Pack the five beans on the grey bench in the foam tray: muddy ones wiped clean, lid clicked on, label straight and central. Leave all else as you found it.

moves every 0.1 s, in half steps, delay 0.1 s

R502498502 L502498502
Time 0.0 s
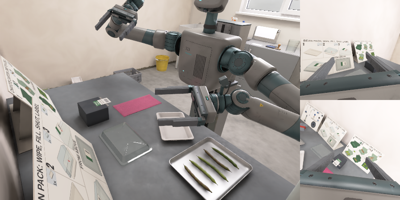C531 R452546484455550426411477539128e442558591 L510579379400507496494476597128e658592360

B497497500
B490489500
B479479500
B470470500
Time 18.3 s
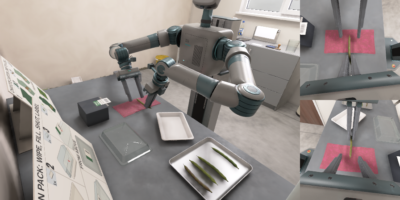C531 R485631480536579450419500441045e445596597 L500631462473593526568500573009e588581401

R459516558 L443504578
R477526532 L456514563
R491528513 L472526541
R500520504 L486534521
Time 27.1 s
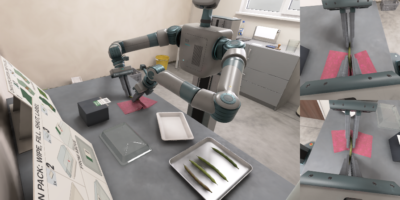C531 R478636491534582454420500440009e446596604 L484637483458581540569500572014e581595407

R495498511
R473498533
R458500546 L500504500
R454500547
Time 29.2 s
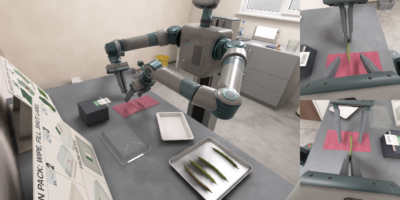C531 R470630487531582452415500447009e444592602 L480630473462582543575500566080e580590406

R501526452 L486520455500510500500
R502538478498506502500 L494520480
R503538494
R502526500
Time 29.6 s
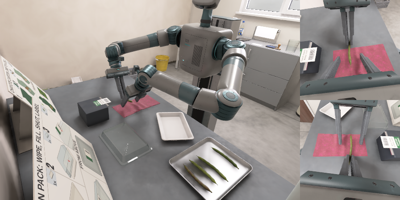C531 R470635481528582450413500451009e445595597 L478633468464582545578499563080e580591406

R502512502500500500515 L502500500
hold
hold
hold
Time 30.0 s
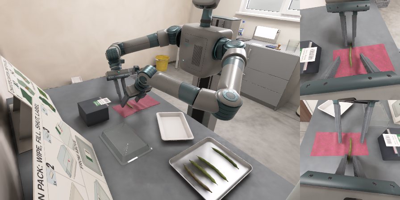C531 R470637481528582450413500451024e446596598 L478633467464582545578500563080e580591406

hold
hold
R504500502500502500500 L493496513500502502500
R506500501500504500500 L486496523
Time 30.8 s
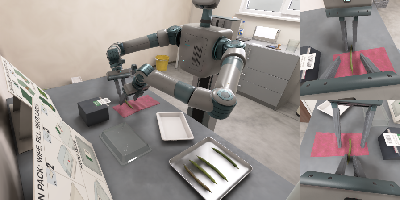C531 R470637481527582450412500452024e446597598 L475633473465582546579500561080e575591408

L499498506
hold
R502498502500502500484
R502498502
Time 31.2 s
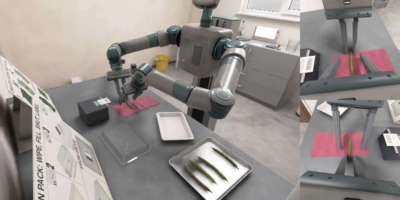C531 R470637481527582450412500452024e446597598 L474633473465582546579500561080e575591408

hold
hold
L502504500
R502498500502500502500 L502514500
R502498500504500504500 L502522500
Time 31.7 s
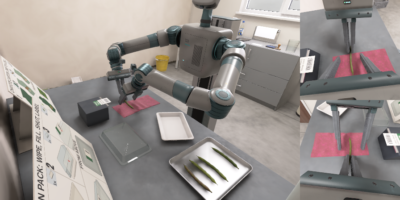C531 R470637481527582450412500453009e446597598 L474633473465582546579500561080e575592408

R502496500507500505500 L502524500
R502498502509500505500 L502520500
R502498502509500505500
hold
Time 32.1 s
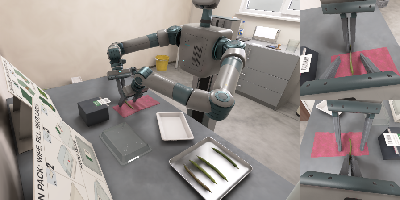C531 R471637481525585453412500453009e445595595 L474637473465582546579500561080e575594409

hold
hold
hold
L502502502498500500490
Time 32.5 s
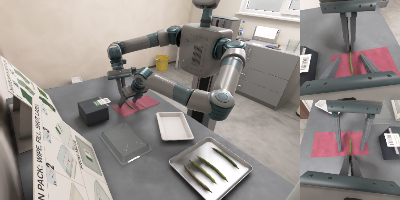C531 R470637481524586454412500453008e445594595 L474637473465582546579500561081e575594409

L502502502498500500490
L502502502500500500490
L502504502500500498490
L500504502500500500490
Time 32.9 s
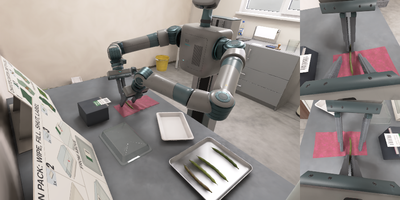C531 R470637481524586454412500453008e445594595 L474637473465582546579500561061e575594409

L500504502498500500490
L502502502500500500490
L502502502500500500490
L502504502500500500490
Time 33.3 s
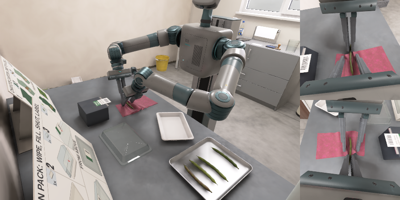C531 R470637481524586454412500453008e445594595 L474637473465582546579500561041e575594409

L502504500500500500490
L502502500498500498490
L502504500498500498490
L500504502498500498490
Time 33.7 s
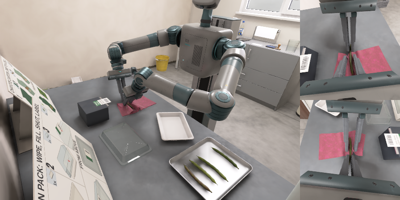C531 R470637481524586454412500453009e445594595 L474637473465582545579500561022e575593409

L500502502500500500491
hold
hold
R499498508
R492496519 L502504502
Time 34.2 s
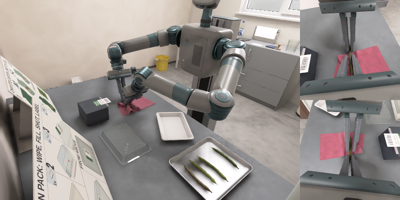C531 R470637481524586454412499453009e445594595 L474637473465582546580500561016e575593409

R481496534e497490530
R472496545 L502502502
R467498549502500500500
R468500547 L504502502
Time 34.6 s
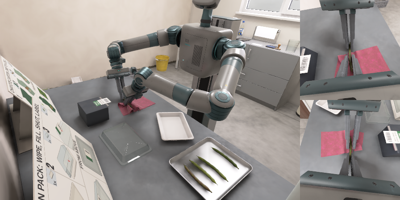C531 R467636485524585454412499453009e445593601 L474637474465582546580500561015e575594409

R481500530
R503498506 L504502502
R524498480
R538498460 L504502502
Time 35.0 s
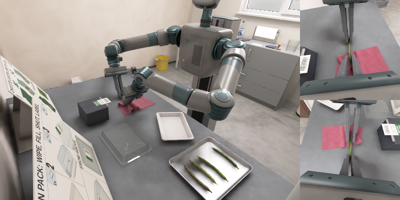C531 R465636490524586454412500453008e445593603 L475637474465582546579500561015e575594409

R543498452 L504502504
R541498452
R529498469 L503502506
R508498499
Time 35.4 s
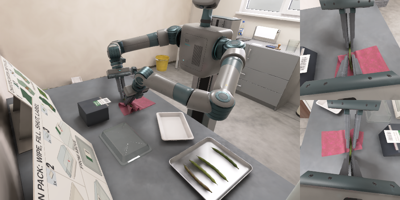C531 R470636483524586455412500453009e445593595 L475637474465582545580500561016e575593409

R487498527 L501502506
R471498551 L503502506
R461500558
R461500558
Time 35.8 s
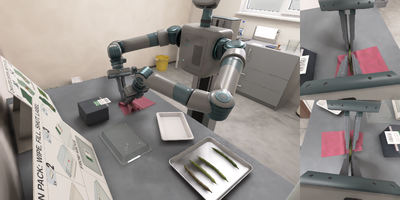C531 R468636486524586454412500453009e445593602 L475637475465582546580500560015e575594409

R468498543 L504502500
R480498526
R491498513 L504502500500500500540
L504502500500500500540
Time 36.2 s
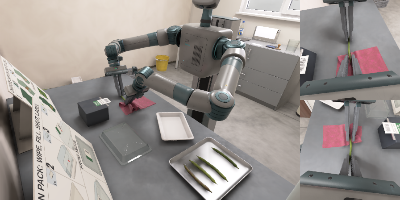C531 R463636493524586454412500453008e445593607 L475637475465582546579500561018e576594409

L502502500500500500540
L502502500498500498531
hold
L502502502
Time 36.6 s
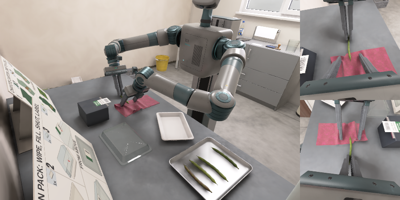C531 R463636493524586455412500453008e445592607 L476637475465582546579500561086e576594409

L502502502500500500500
hold
hold
L504484500
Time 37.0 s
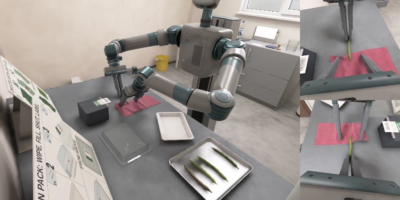C531 R463636493524586455412500453008e445592607 L476637475465582546579500561086e576594409

L506460497
L509426489
R502494500 L516404478
R504478500 L533412451
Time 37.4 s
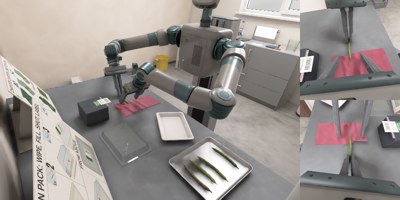C531 R463636493524586455412500453008e445592607 L477628473465582545579500561086e576589407

R508458495 L549432423498498498500e553454469
R521432484500502500500 L562460399
R537418468500506500500 L571480388498498498460
R561430446500512500500e491464433 L575492382498498498460
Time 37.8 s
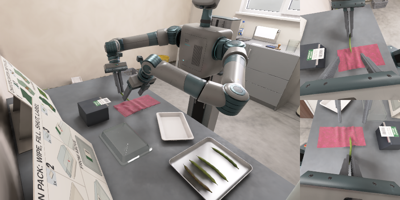C531 R466627491524586454411500454008e444588604 L485619459465583544579500562081e587583402

R579454428500518500500 L577498380498496498460
R594478414500524500500 L577500380498496496478
R599490408500526500500 L575500380
R603496407500526500500 L575498382498498496500
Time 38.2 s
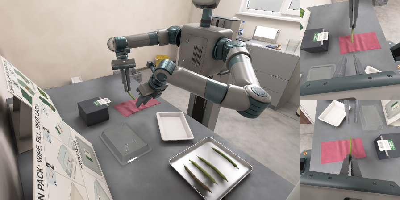C531 R479622478518586452406500465008e443585588 L498619439465583543577500563028e603582398

R601496408498526500500 L575498382498498498500
R601498408498526500500 L575500382496496498500
R601498408498526500500 L575498382496496498500
R602498410498526500500 L575498382496496496500e556482497
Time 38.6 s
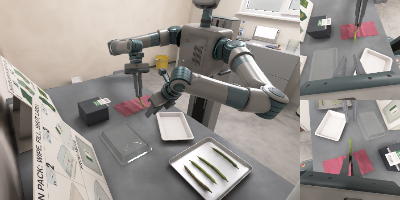C531 R496622462511586450402500479008e448585566 L510619419465584541576500565028e617580396

R602498410498526500500 L575498384
R600500412498526500500 L573498384498496496500
R598504414498522500500 L573498384
R589512423498518500500 L573498382496496498500
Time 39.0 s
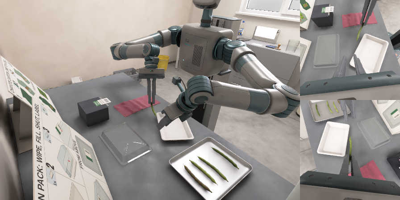C531 R513622446503586449400500494008e458585544 L522619399466585540575499566028e625578396

R578518432 L573498382496496498500
R563522446500506500500 L573498384496496496500
R548518459 L573498384
R532512477 L575498384496496496500
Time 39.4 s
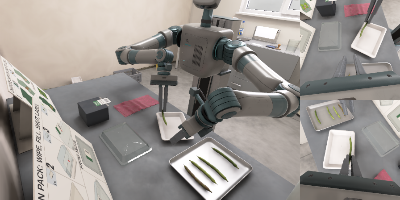C531 R524626436501586449400500499008e468587531 L534619379466586538574500568028e629576396

R515506490 L573500384
R506500497498500500500 L570510391
L563522401496498498500
R500498502 L554536414
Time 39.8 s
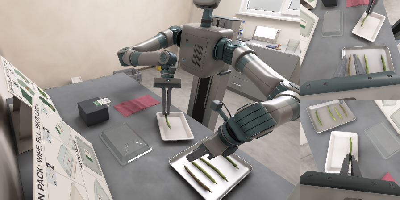C531 R526627434500586449400500499008e470587530 L546621360466586537573500568028e628575396

L547546427
L537548444
L528546459
L518530476
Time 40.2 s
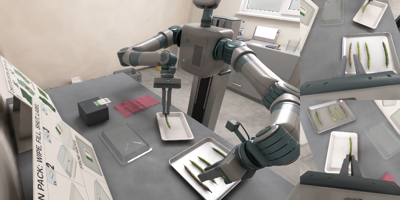C531 R526627434500586449400500499008e470587530 L553629349466587536573500569028e623576396

hold
hold
hold
hold
hold
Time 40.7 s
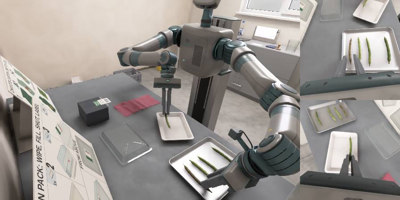C531 R526627434500586449400500499008e470587530 L554631347466587535573500569028e622577396

hold
R498498504 L498496504
hold
L499496506
R500498504
hold
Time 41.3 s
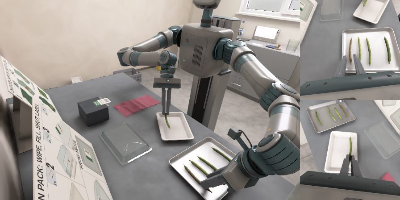C531 R526627434500586449400500499008e469587530 L553631347466587535573500569028e622577396

hold
R500510502 L500510504500500500497
R500522502 L500522504502500502500
R498536502 L500530504
R498540500 L500528502
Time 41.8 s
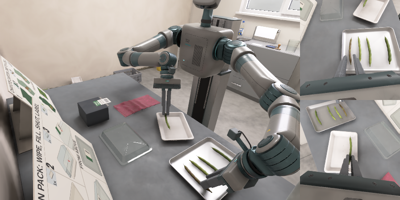C531 R526629434501586449400500499008e470589530 L553633347466587536573500569025e621578396

R498536500 L498518504
R500528502
R500516504
hold
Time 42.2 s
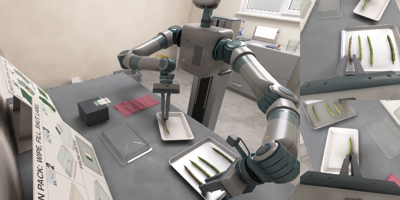C531 R525635434501586449400500499008e470593531 L553636347465587536573500569025e621579396

hold
hold
R502498502500502500505 L502498504500500500483
hold
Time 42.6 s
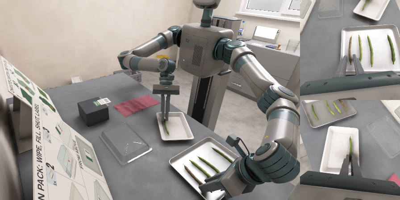C531 R525636434500586449400500499008e470593531 L553636347465587536572500569024e621579396

hold
R500498502 L500496504
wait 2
R499480506e496484498 L499476506
R495460511498498500500 L497452512
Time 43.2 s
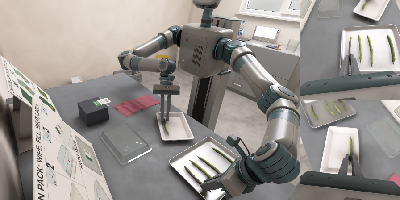C531 R525636434500586449400500500013e470593531 L553636347465587536572500569009e621579396

R486434525498490500500 L491426531500498500500
R478424542496480500500 L483414556e542472500
R462434568494462499500 L471430589500496500500
R452458587492446499540 L461454616500496500500
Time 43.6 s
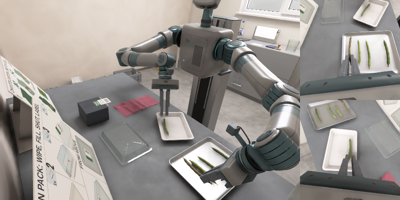C531 R523626438503585448400499493013e464586537 L551625352465587536572500570009e628575396

R442478602492436497540 L453478635
R440490608491432495540 L450490642502496502500
R440500608491436495526 L450496644502494502500
R442510606491444495500 L452498643502494502500
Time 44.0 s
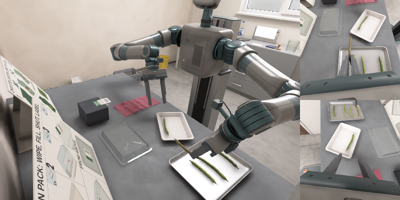C531 R514622454523583448409500459080e451588560 L544622373465587534570500571009e638576398

R447520598494458497500 L452498643502494502500
R452528585496472496500 L452498643502494502500
R460532568 L450498644e492504499
R469530553500492498500 L450500644502496502500e480502496
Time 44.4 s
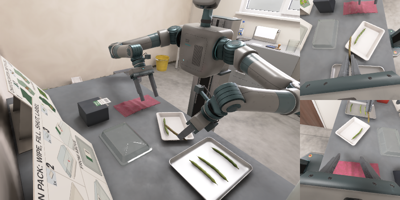C531 R505626470536580452421499439080e447593579 L536622396463587533567501574009e641577398

R481520534 L450498642502496502500
L450498644502494502500
L450496642502494500500
L450498642502494500500
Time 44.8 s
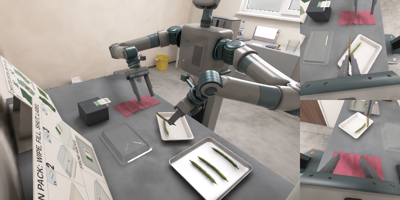C531 R502629475538580453422500437080e446594584 L527622419462587532565501576009e636578397

L450498642
L450498642502496502500
L453504639500496502500
L455514631500496502500
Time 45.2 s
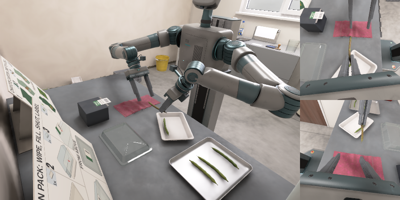C531 R502629475538580453422500437080e446594583 L519622442461587531563500578009e622580396

L461526616e408522507
L465538598502498500500
R500498502 L476544579
L482542560
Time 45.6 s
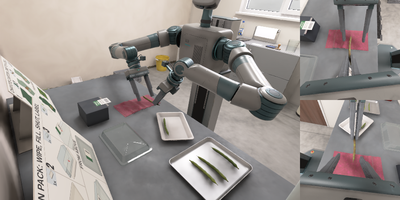C531 R502629475538580453422500437080e446594583 L512627461461587530561500579009e609584397

L490528537
hold
hold
L500500504
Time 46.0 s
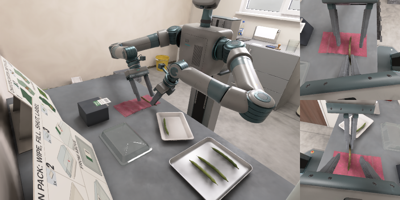C531 R501629475538580453422500437080e446594583 L510631467461587531561500579009e605587398

hold
hold
R504510504 L499510512
R508524503 L496520520498498498500
R510534503 L496528520493498495500
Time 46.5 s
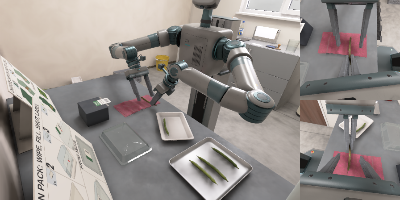C531 R502630475538580453422500437080e446595584 L510632468461587531561500579009e604588399

R508536503 L497526514491500489500
R506532503 L499518506
R504526502 L500508504495500494500
R502516502
